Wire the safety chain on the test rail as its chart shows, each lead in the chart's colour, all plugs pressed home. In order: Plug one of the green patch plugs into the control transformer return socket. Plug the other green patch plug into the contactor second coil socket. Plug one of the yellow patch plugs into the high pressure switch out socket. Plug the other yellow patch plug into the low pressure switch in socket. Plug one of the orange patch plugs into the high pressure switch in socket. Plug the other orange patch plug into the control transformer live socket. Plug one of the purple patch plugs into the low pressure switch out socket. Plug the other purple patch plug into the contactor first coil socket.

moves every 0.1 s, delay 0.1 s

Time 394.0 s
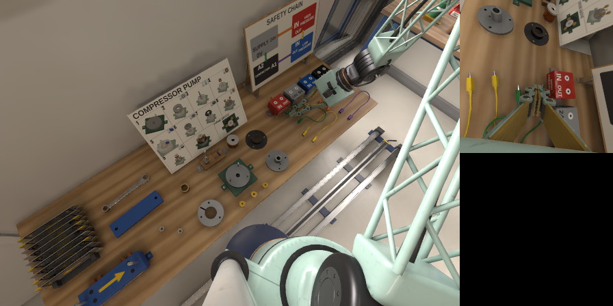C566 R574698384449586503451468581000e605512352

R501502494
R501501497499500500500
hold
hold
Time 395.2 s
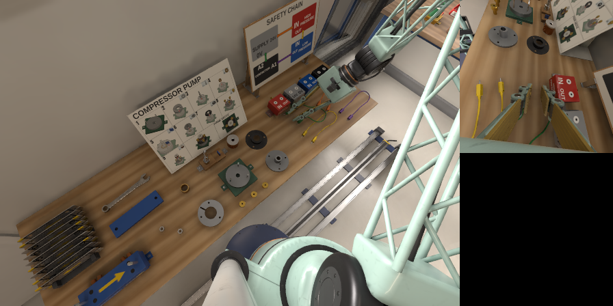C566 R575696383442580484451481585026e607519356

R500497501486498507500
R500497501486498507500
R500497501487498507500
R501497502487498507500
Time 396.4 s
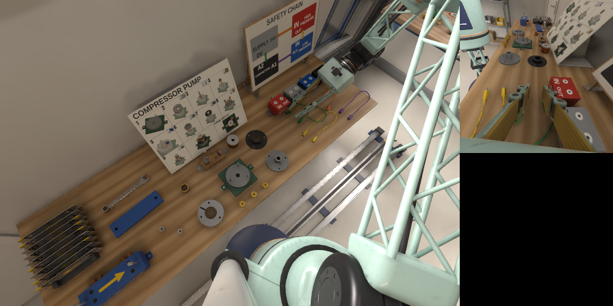C566 R575694385432561459448500586034e610540364

R506496506501508504500
R508496508501511506500
R506498509501512506500
R505501511501509505500
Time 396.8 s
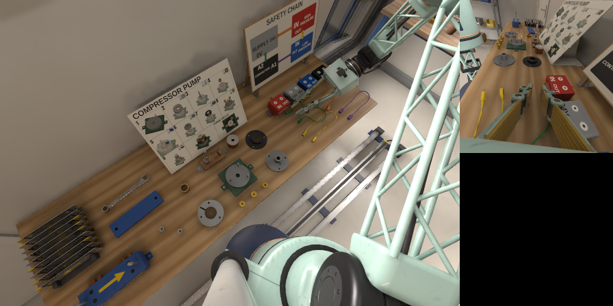C566 R578692388424557469460496592024e617541361

R504503511501505503500
R502504509
R501503505
R500502503500501500500
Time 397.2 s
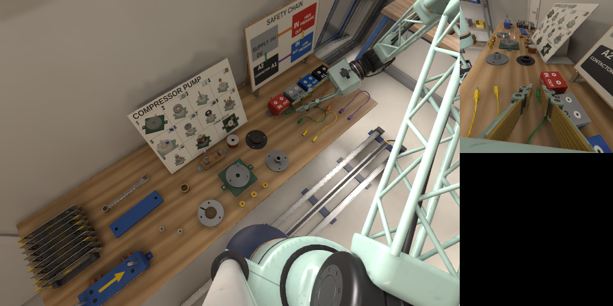C566 R579693392421555473464495593024e620544361

hold
hold
hold
R500502501500500500490
R499504502501501500500
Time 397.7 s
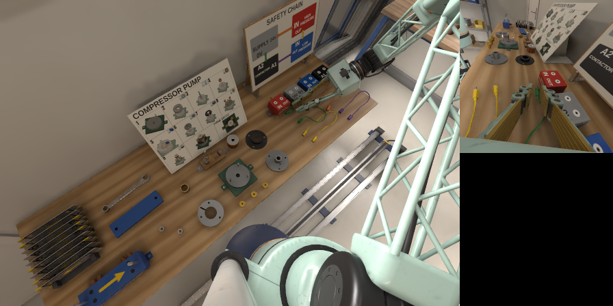C566 R579694392421555474465495594024e620545361

R499505502
R499504501
R499505501500501500500
R499505501
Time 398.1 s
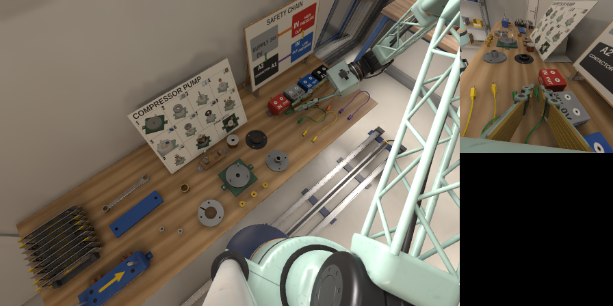C566 R579696393421555475466494594014e620547362

R500504502501501500500
R499504502501501500500
R499504501
R499504501500501500500
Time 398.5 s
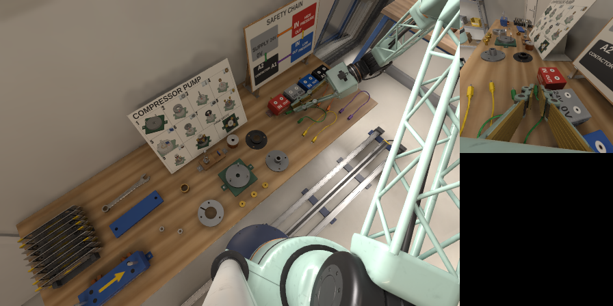C566 R578697394420555476467493594014e620548362

R500503501
R500502500
R500503500
R499503500
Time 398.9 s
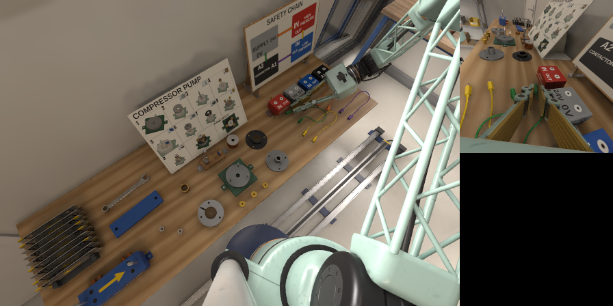C566 R578699394420555477468493594014e621549362

R499503501
R499503501
R500502500
hold
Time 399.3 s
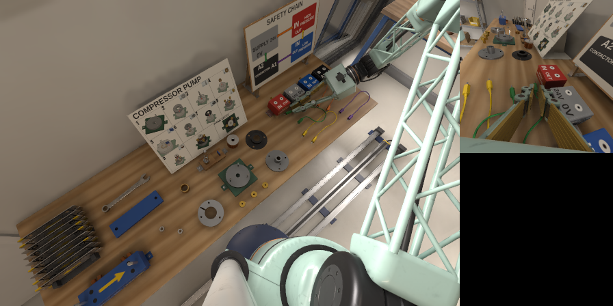C566 R578700394420555476468493594014e621550363

R500501500
hold
R500501500
hold
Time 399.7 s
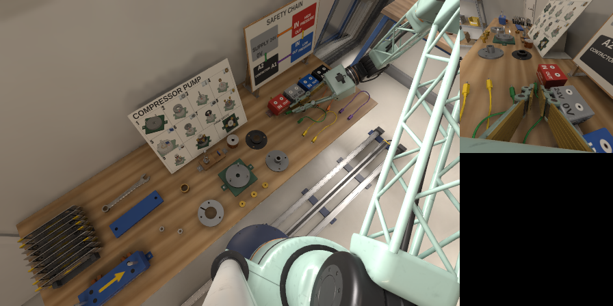C566 R578701394420555477468493594014e621551363

R500501500
R500502500500500500486
hold
hold
hold
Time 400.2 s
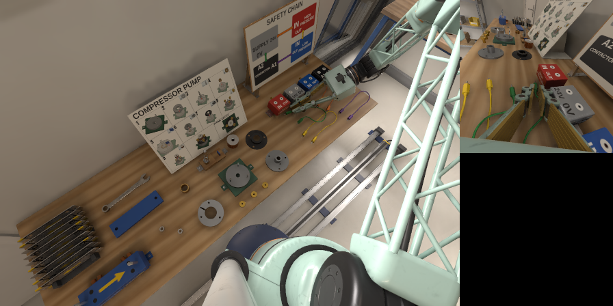C566 R578701394420555477468493594007e621551363

hold
hold
hold
hold
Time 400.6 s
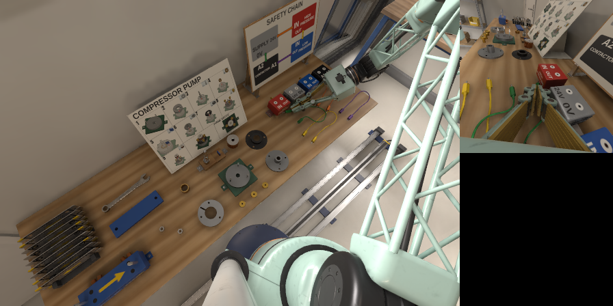C566 R578701394420555477468493594002e621551363

R506499493
R511499486
R512500486
R508501492500500500525
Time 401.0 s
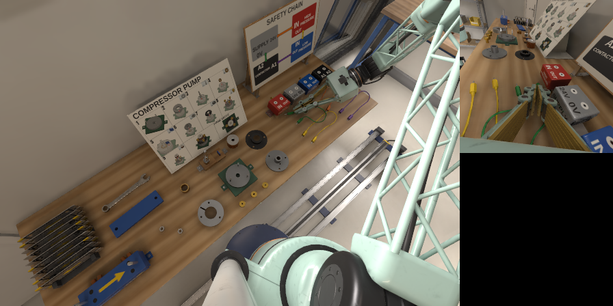C566 R581701390420555477468493595002e624550361

R503501496500500500500
R501501498
hold
hold
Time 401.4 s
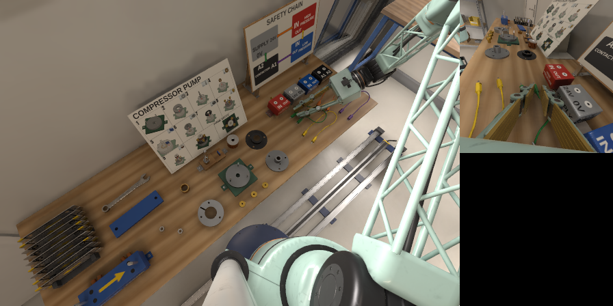C566 R582701389419555477469493595026e625549360

hold
R499500500500499499500
R498493500499497496500
R496485499497495493506
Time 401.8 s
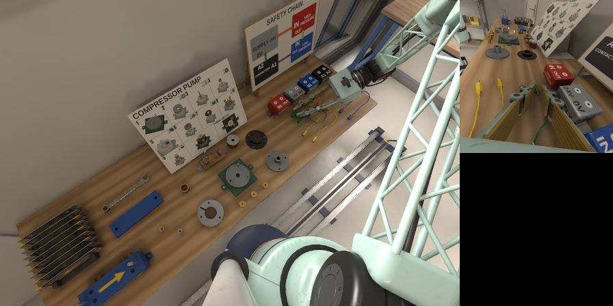C566 R582700389421556476467494594027e623548360

R492483498497495492500
R490487498498496494500
R491492498
R494496499
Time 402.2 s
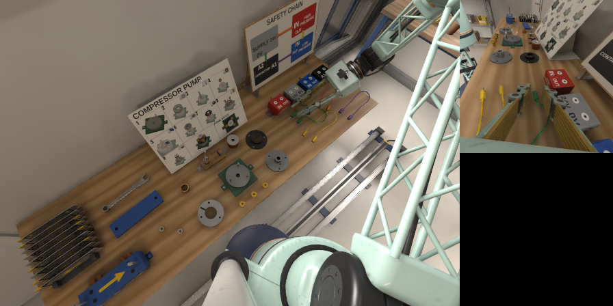C566 R579694388427562470462500593033e617540361

hold
hold
hold
hold
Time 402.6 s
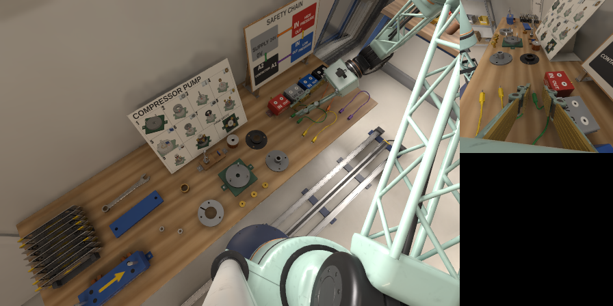C566 R578694388427561470462500592033e615539361

hold
R501500501501495499485
R501500502501489498500
R500500503501486497500
R501500503501485497500
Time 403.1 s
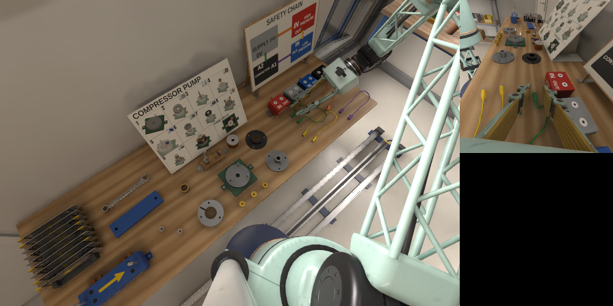C566 R578694389431563464453499588029e611540363

R501500503502486497500
R501500502501488497500
R500500501501492498500
R500500501501495499500
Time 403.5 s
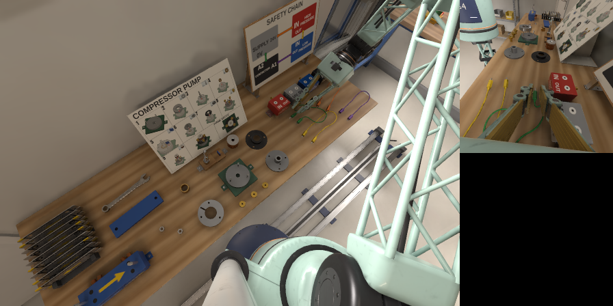C566 R579694390440566454439500579018e606540366

hold
hold
hold
R501508499500498500503
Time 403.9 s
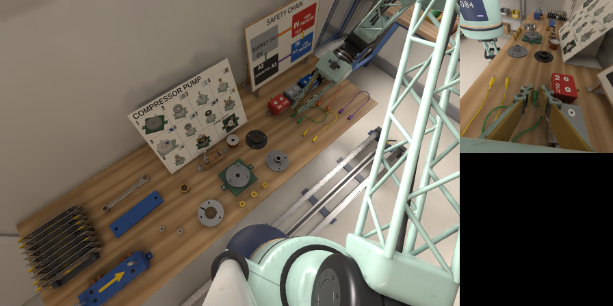C566 R579694390443567452435499576018e604540366

R502515499500496500500
R501517500
R500511500
R500507499500500499500
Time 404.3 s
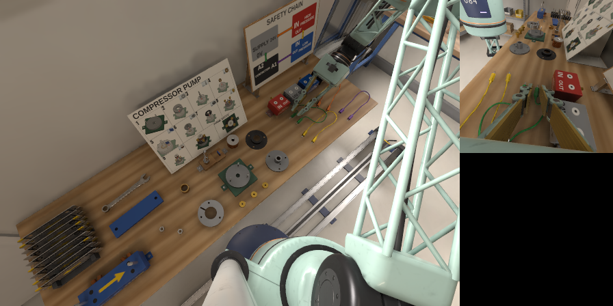C566 R579699390445567450432500574021e603546368

R500504500
hold
R500500500500500500478
hold
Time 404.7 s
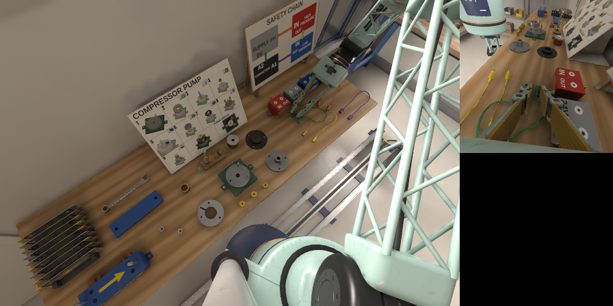C566 R579700389445567450432500574021e603547369

hold
hold
hold
hold
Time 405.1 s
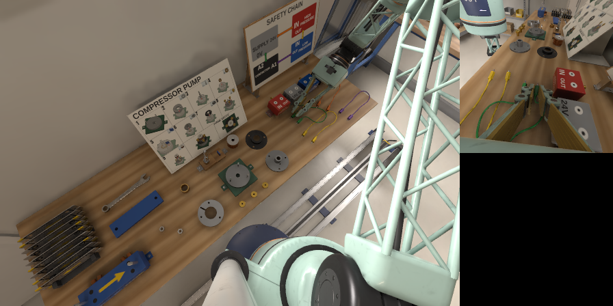C566 R579700389445567450432500574012e603547369

hold
hold
R499489501502499499500
R498477501504498497500
R497473502509495493500
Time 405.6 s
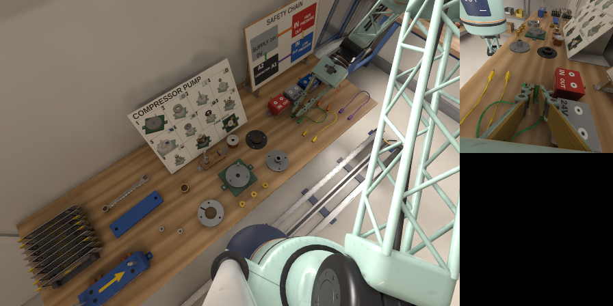C566 R579699389445567450432500573012e603545368

R495476503512493490500
R494480504513491488500
R494482505514490488500
R494484505514489489500
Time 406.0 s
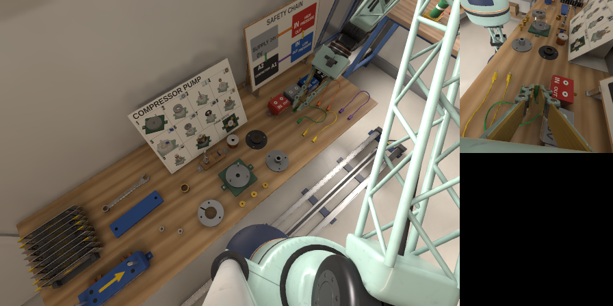C566 R577688391460582459425497566012e590518361

R493485505514489490500
R493486505513490490500
R494487505513489490500
R494488505514489491500
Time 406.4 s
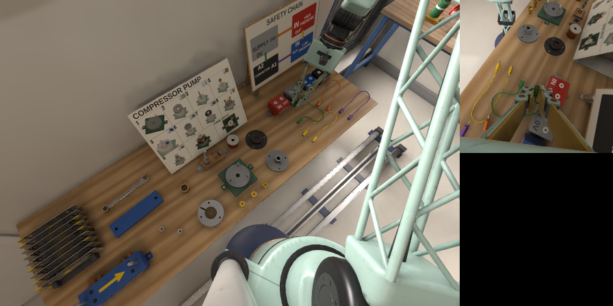C566 R574682393478594472415496553012e578501354

R494489505514488492500
R494490505514488492500
R495491506513488493500
R496492507514487493500
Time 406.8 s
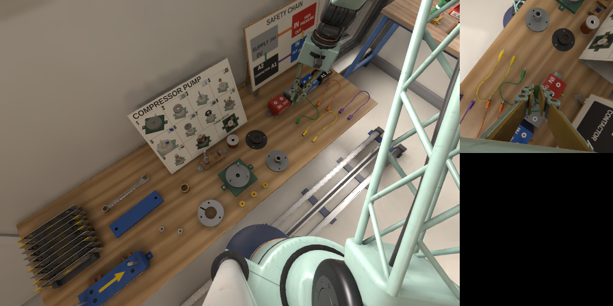C566 R572678395493599490407497536012e569490346

R498493507514487494500
R499493507514487495500
R500494506513487495500
R500495507513487496500
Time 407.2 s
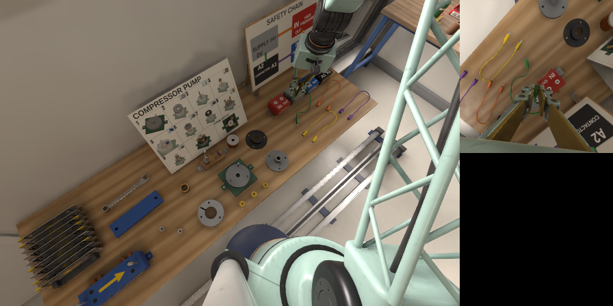C566 R571675398501600509402499517012e564483341

R502496508514487496500
R505497509514487497500
R506498509515487498500
R507499510515487500500
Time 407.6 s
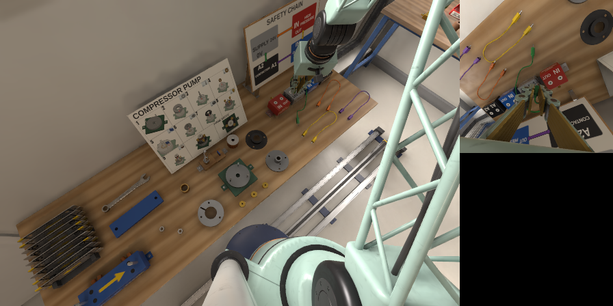C566 R572673402502596529400503498012e566481339

R508500511515487501500
R510501511515488503500
R511503512516488504500
R513505511516489505500
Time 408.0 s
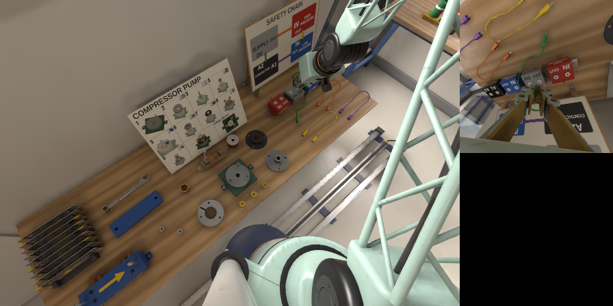C566 R576673407494587549402504481012e577485341

R513507511516490506500
R512510512512493505500
R510512512508496504500
R506512509504498502500
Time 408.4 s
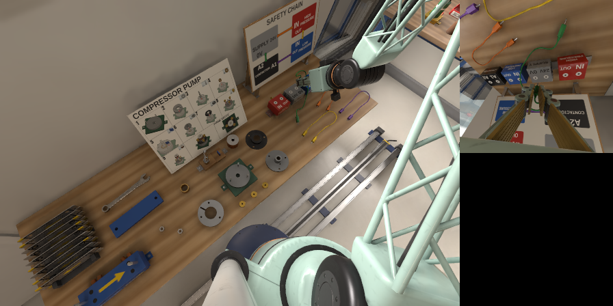C566 R580676412482576563405503469012e592496346

R502509503
R501505500
R501503500
R500502500
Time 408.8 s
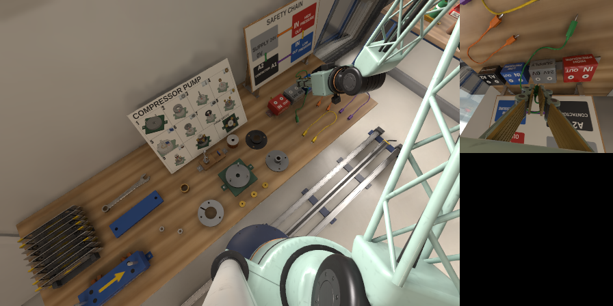C566 R581679413481574564405503468012e594499348

hold
hold
hold
hold
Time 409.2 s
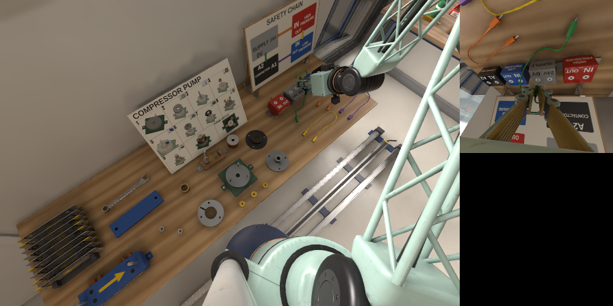C566 R581680413481574564405503468012e594499348

hold
R501500500
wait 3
R501503501
R501505501
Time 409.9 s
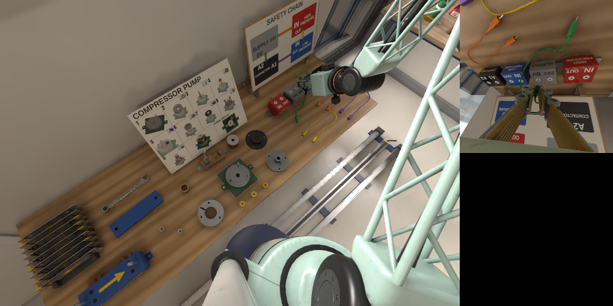C566 R581680413481574564405503468012e594500348

R501506500
R500505499
R500504500
R500505501
